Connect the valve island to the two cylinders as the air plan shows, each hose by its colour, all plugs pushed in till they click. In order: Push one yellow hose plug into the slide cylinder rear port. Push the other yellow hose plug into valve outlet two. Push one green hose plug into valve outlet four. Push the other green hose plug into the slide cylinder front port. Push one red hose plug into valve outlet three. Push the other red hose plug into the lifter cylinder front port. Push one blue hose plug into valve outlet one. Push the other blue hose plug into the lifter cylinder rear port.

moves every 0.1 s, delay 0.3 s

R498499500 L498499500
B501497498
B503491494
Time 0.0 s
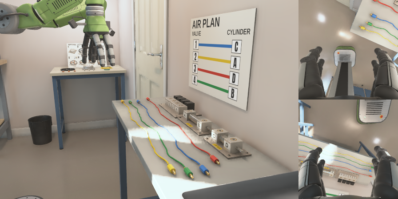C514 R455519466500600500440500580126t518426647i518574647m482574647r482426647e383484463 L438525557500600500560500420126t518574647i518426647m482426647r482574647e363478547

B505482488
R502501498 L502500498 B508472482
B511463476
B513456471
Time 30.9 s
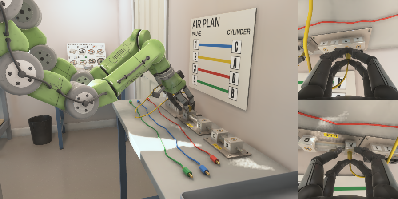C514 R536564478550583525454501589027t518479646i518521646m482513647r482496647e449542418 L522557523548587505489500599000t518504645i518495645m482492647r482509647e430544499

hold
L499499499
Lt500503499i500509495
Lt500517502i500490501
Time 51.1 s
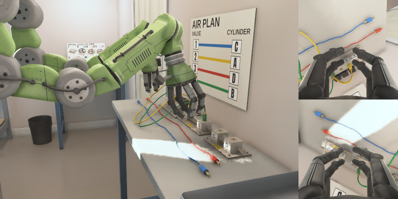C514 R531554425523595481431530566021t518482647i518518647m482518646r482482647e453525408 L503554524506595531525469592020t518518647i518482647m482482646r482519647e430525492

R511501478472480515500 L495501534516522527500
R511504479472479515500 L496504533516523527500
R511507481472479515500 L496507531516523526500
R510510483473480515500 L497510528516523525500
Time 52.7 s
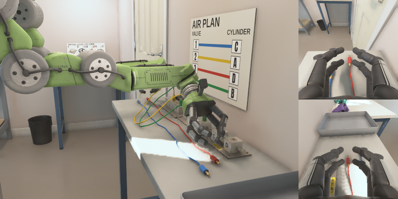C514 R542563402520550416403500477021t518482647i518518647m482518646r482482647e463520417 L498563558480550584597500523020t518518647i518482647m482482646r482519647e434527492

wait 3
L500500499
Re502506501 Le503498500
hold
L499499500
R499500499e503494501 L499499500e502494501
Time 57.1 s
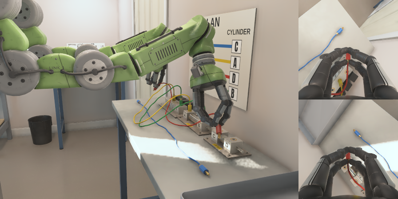C514 R544553403516591462417533546000t518497645i518506646m482508646r482491646e464519406 L507553537493591542546465582000t518503646i518494646m482491646r482509646e439517495

R506501505526520486500 L514501471485479475500
R507503505525519487500 L516503472486480475500
R509506506523518487500 L518507474486481476500
R511508507521517488500 L519508477487483478500
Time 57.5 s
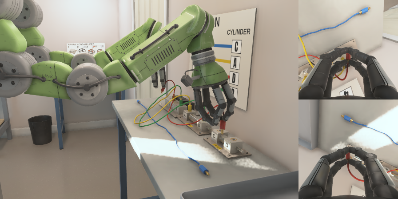C514 R547552406530595494446522581000t518497645i518506646m482508646r482491646e461530398 L514552523522595522501477597000t518503646i518494646m482491646r482509646e433528494

R512509508516512491500 L518509484491488484500
R512509506509507495500 L516509491495493491500
R509507504504503497500 L511507497498497496500
R505504502 L505504500
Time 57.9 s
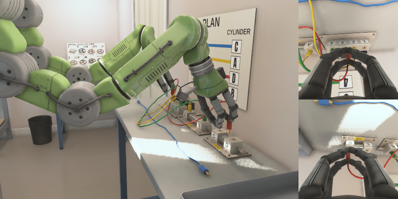C514 R552555409545588513469502595000t518497645i518506646m482508646r482491646e458540394 L523555513545588515474497596000t518503646i518494646m482491646r482508646e429539492

hold
hold
L499499500
hold
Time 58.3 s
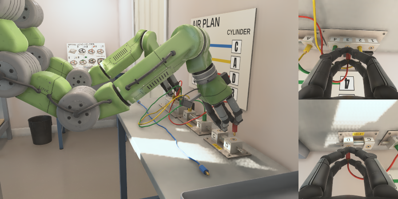C514 R555558410548587515471499596000t518497645i518506646m482508646r482491646e458541394 L526557512547587515471500596000t518503646i518494646m482491646r482508646e430540492

hold
hold
hold
hold
Lt500501497i500511493
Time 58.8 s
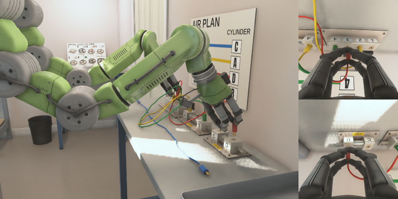C514 R555558410548587515471499596000t518497645i518506646m482508646r482491646e458541394 L526557512547587515471500596000t518503646i518494646m482491646r482509646e430540492

Lt500518501i500491500
hold
Li500488502
Li500489501
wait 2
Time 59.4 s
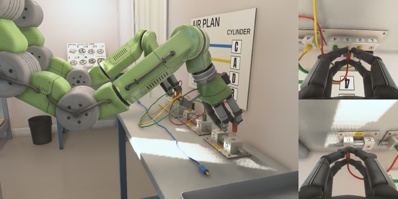C514 R555558410548587515471500596000t518497645i518506646m482508646r482491646e458541394 L526557512547587515471500596011t518517646i518490645m482491646r482509646e430540492

hold
hold
Rt500498497i500490493
Rt500482501i500509499
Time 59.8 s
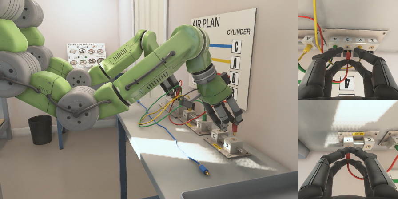C514 R555558410548587515471500596000t518497645i518506646m482508646r482491646e458541394 L526557512547587515471500596025t518521647i518480646m482491646r482509646e430540492

Rt500483501i500510500
Ri500513502
Ri500511502
hold
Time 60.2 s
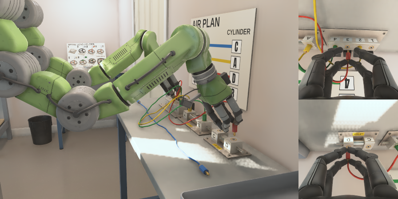C514 R555558410548587515471500596005t518486646i518507644m482508646r482491646e458541394 L526557512547587515471500596026t518521647i518479646m482491646r482509646e430540492

hold
hold
hold
R498501501499500501500 L497501499
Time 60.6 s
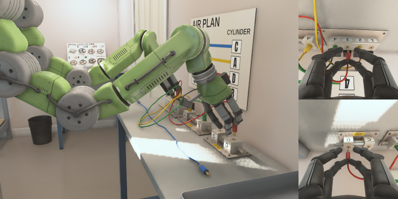C514 R555558410548587515471500596025t518479646i518520646m482508646r482491646e458541394 L526557512547587515471500596026t518521647i518479646m482491646r482509646e430540492

R497502501 L496503497
R497502501 L497504497
R497502501 L498503498
R498503501 L498503500
R500504500 L499504500
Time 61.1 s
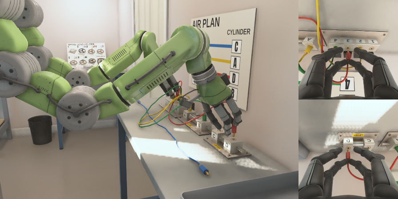C514 R554558410547587514471500596026t518479646i518521646m482508646r482491646e458541394 L525558511547587515471500596026t518521647i518479646m482491646r482509646e429541491

R501503500 L501503501
R501502500 L502503501
R500503501 L500503501
R499504500 L498504500
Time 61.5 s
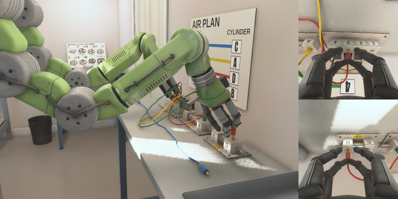C514 R554560411547587514471500596026t518479646i518521646m482508646r482491646e457542394 L525560511547587515471500596026t518521647i518479646m482491646r482509646e428541491

hold
L499502500499500501500
hold
hold
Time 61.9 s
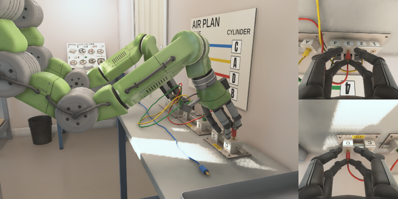C514 R555561411547587514471500596026t518479646i518521647m482508646r482491646e457542394 L526561511547587515471500596026t518521647i518479646m482491646r482509646e428542491

hold
R499501500500500501500
hold
R499504500 L499504500
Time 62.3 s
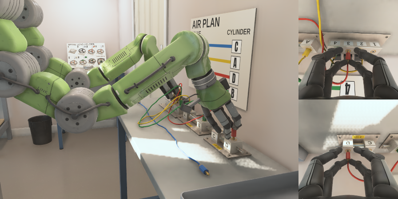C514 R555561411547587514471500596026t518479646i518521646m482508646r482491646e457542394 L526561511547587514471500596026t518521647i518479646m482491646r482509646e429542491

R498507500 L498507500
R498511500 L498511500
R499515500 L499515500
R500517500 L500517500500500501500
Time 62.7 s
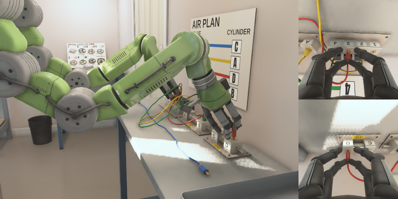C514 R555561411547587514471500596026t518479646i518521646m482508646r482491646e457542394 L526561511547587514471500596026t518521647i518479646m482491646r482509646e429542491

R500520501 L500520500
R501522501 L501522500
R501524501 L501520500
R501521501 L501521500
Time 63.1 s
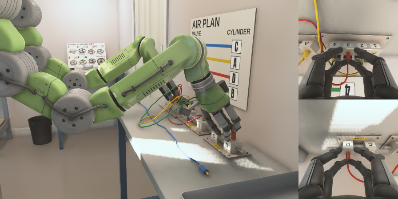C514 R554563411549586515471500596026t518479646i518521647m482508646r482491646e456543394 L525563511549586514471500596026t518521647i518479646m482491646r482509646e427543491

R500522500 L501522500
R500517500 L500517500
R499509500 L500509500
R499503500 L499503500
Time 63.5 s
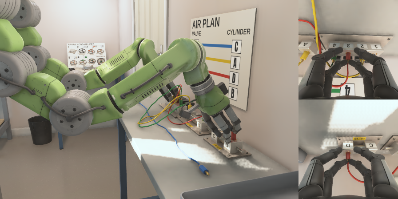C514 R555564411550585515471501596026t518479646i518521647m482508646r482491646e455544394 L526564511550585515471500596026t518521647i518479646m482491646r482509646e427544491

R498499500 L499499500
R498497500 L498497500
hold
hold
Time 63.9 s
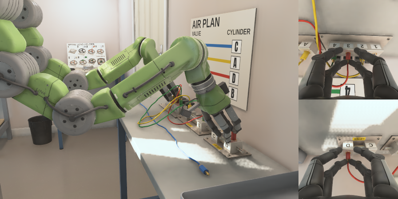C514 R555564411548587514471500596026t518479646i518521647m482508646r482491646e456543394 L526564511548587514471500596026t518521647i518479646m482491646r482509646e427543491

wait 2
Rt500503500i500497500m500473482r500529482 Lt500497500i500503500m500528481r500472481
Rm500513500r500489500 Lm500488500r500512500
Rm500515500r500487500 Lm500486500r500514500
Rm500517501r500486501 Lm500485501r500516501
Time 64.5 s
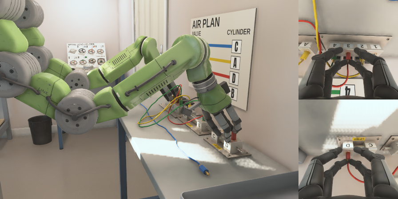C514 R555564411546587514471500596026t518479646i518521647m482508646r482491646e456543394 L526564511547587514471500596026t518521647i518479646m482491646r482508646e428543491

Rm500506501r500494501 Lm500494501r500507501
R499501500m500498500r500501500 L499501500m500501500r500499500
R497500499m500496500r500503500 L497500499m500503500r500496500
R488496496 L488496498
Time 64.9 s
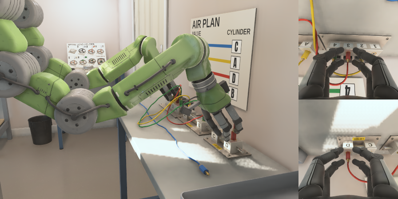C514 R554563411547587514471500596021t518482646i518518646m482520646r482480646e456543394 L525563511547587514471500596020t518518647i518482646m482480646r482520646e428542491

R478491492499499500500 L476491498501501501500
R467486487495496503500r500501500 L463487503503505505500
R462484482489491506500 L455485510506509511500
R468485481482486511500 L457485517510515518500
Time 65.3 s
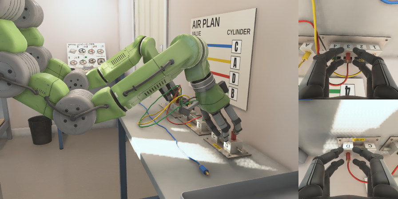C514 R553563410547587514471500596020t518482646i518518646m482519646r482481646e455543394 L524563511547587514471500596020t518518647i518482646m482481646r482519646e426543491

R477487482476482515500 L465488522514520524500
R486490485474479516500 L474491524515522527500
R490492487473479516500 L478493524516522528500
R492493489473479516500 L481493524516522528500
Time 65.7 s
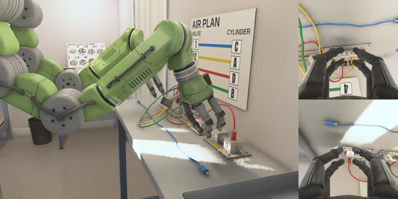C514 R538557403539592506459511591020t518482646i518518646m482519646r482482646e450541393 L507557514536592517485488598020t518518647i518482646m482481646r482518646e420541491

R492494490473479516500 L482494524516523528500
R494497491473479516500 L485496523516523527500
R496499492473479515500 L487498522516523527500
R498500494473479515500 L490501522516522527500
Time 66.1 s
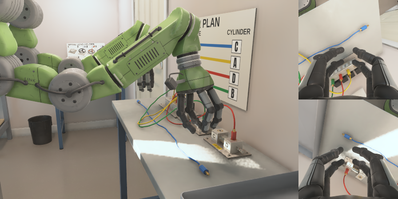C514 R534554396520596478431529566020t518482646i518518646m482519646r482482646e453528397 L496554525507595531525469592020t518518647i518482646m482481646r482518646e424528492

R499502495474479515500e502496509 L491503521516522527500e503493495
R499506495474479515500 L491506520516523527500
R499509496474479514500 L492508518516523526500
R499513497475481513500 L494513516515521524500
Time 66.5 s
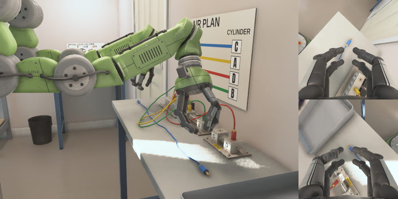C514 R532553392511584447409529529020t518482646i518518646m482519646r482482646e454521402 L490553535485584552565468569020t518518647i518482646m482481646r482518646e426520491

R500515498478482512500 L496516514514519521500
R500518499484487509500 L497518509510514516500
R500518499490492506500 L497517505506509510500
R500512500495496502500 L498511502503505504500
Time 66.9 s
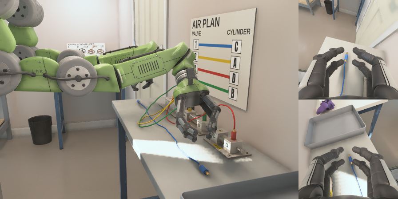C514 R532556389515562423401512491020t518482646i518518646m482519646r482482646e452524406 L487556544477562575592487538020t518518647i518482646m482481646r482518646e425522488

R499506500 L498507500
L499502500500500500500
R498500499
hold
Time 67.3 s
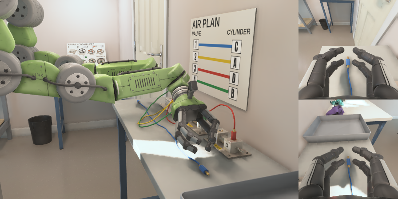C514 R533563389520550416403500477020t518482646i518518646m482519646r482482646e451528408 L487563547480550584597500523020t518518647i518482646m482481646r482518646e422527487

hold
R499506499501499500500 L499506500500498500500
R499512499501498500500 L500512500501497499500
R499517499500497500500 L501517500501497499500
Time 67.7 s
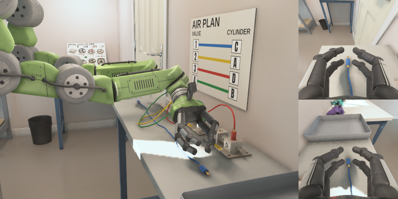C514 R533563389521550416403500476020t518482646i518518646m482519646r482482646e450528407 L487563547480550584597500523020t518518647i518482646m482481646r482518646e423527487

R499518500500497500500 L501518500500497500500
R498517500 L500516501500498500500
R499512500 L499513500
R499508500 L498508500
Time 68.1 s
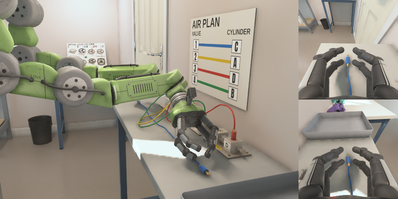C514 R533568388523550416403500474020t518482646i518518646m482519646r482482646e449530407 L487568547477550584596500527020t518518647i518482646m482481646r482518646e425528488

R499504499 L499504500
R498502499
hold
Rm500500501
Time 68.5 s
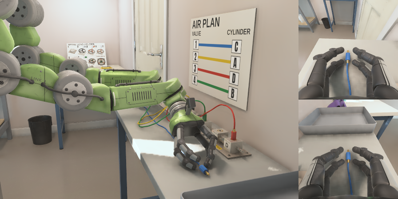C514 R533574389524550417404500473020t518482646i518518646m482519646r482482646e449533407 L487574547475549583596500528020t518518647i518482646m482481646r482518646e427530488

Lm500501501
Rt500502500i500498500m500498500r500502500 Lt500497500i500502501m500502501r500498501
Rt500505500i500495500m500496500r500504500 Lt500495500i500504500m500504500r500496500
Rm500496500r500505500 L499502500t500495500i500505500m500505500r500495500
Rt500505500i500495500m500495500r500505500 Lt500495500i500506500m500506500r500494500
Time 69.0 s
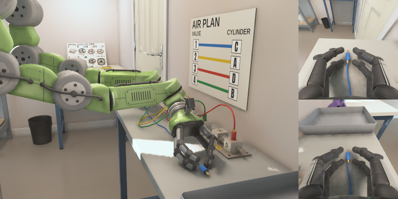C514 R532574389524550417404500472020t518482646i518518646m482518646r482482646e449533407 L487574547476550583596500528020t518518647i518482646m482482646r482518646e427530488

Rt500505500i500495500m500495500r500505500 Lt500495500i500505500r500495500
Rt500505500i500495500m500495500r500505500 Lt500495500i500505500m500507500r500495500
Rt500505500i500495500m500494500r500506500 Lt500495500i500505500m500507499r500494500
Rt500505500i500495500m500494500r500506500 Lt500495500i500505500m500508499r500494500
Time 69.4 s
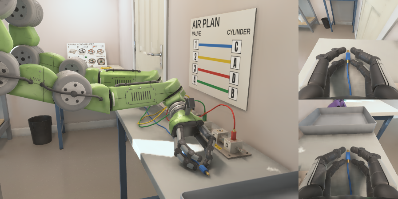C514 R532573388524550417404500472009t518488646i518513647m482515647r482485647e449533407 L487573547476550583596500528008t518511647i518488647m482483647r482513647e427530488

Rt500504500i500495500m500493499r500506499 Li500505500m500508499r500495500
Rm500493499r500506499 Lt500499499i500502499m500503498r500498499
Rt500502499i500496498m500494498r500504498 Lt500496498i500506497m500508497r500494497
Rt500504498i500494497m500492497r500506497
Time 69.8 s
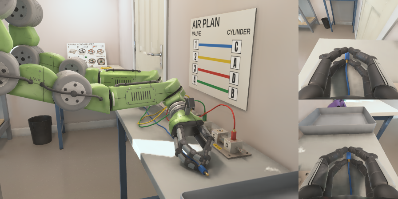C514 R532573389524550417404500472000t518494647i518508647m482512648r482490647e449533407 L487573547475550583596500528000t518506647i518492647m482486648r482508647e427530488

R500501500 L499501500
R500492501501501499500 L500491499499499499500
R501480502504503498500t500516491i500477487m500475487r500522488 L502479499498497496500t500491496i500513494m500515494r500487494
R502468505511509493500t500527483i500462473m500460473r500538474 L504468498494491488500t500478487i500531480m500532481r500470480
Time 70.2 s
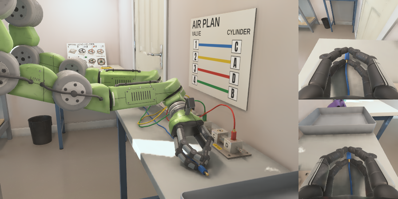C514 R532573389524550417404500473000t518494647i518506647m482512648r482492646e449533407 L487573547476549583596500528000t518506647i518493647m482487647r482506647e427530488

R501465509519515489500t500532477i500456463m500454463r500545464e512476501 L504466496490484481500t500468478i500543465m500545466r500457465e504491503
R502468512523519487500 L507469494487481477500t500468477i500544463m500546464r500456463
R504475514525520487500 L510475494486480476500t500469477
R505481516525520487500 L511480493486479475500
